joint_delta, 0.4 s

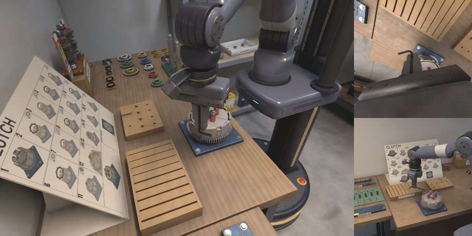R joints -33 38 72 0 70 -12, 485 280 1016, 0 1 -100, 70 -71 0, 5. Torso joints 525. Base. Camera 635 631 1344, -20 -75 -63, -95 31 -8

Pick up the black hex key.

R538525475499500842495 B500500500
